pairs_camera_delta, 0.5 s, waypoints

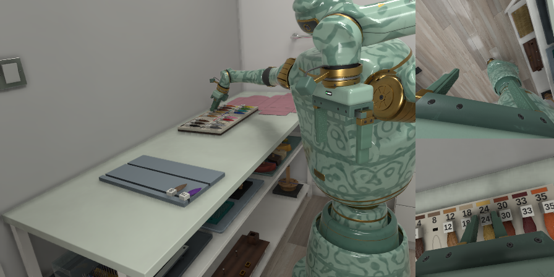R 35 -171 1804, -34 77 54, 51 -33 79, 29. L 254 13 609, 13 93 34, -26 -30 92, 110. Base. Camera 490, -10 -94 -33

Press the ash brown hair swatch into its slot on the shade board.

R: position x=-1 y=-13 z=-6 rotation rx=-0.3 ry=+0.2 rz=-0.4 | L: position x=+0 y=+1 z=+0 rotation rx=+0.1 ry=+0.0 rz=+0.0 | base forward=+0 left=+0 turn_left=+0.0
